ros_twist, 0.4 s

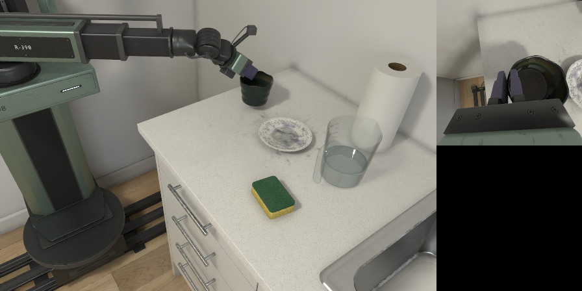R 421 617 96, 13 74 -65, 99 -6 13, 9. Base. Camera 1183 -9 650, -63 42 -66, 55 83 0

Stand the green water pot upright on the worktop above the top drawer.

twist: {linear: {x: 0.000, y: -0.001, z: -0.050}, angular: {x: 0.01, y: 0.01, z: 0.00}}
gripper: {position: 0.006}
cmd_vel: {linear: {x: 0.000, y: 0.000}, angular: {z: 0.000}}
